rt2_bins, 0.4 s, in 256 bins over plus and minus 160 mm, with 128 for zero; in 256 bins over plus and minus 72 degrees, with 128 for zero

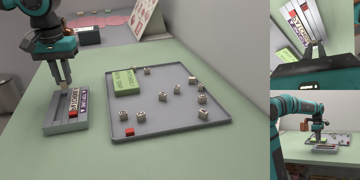R 503 32 82, 0 0 -100, -100 -4 0, 19. Camera 769 -464 349, -10 85 -52, 99 7 -8

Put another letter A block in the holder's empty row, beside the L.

0 121 128 122 128 128 139 255
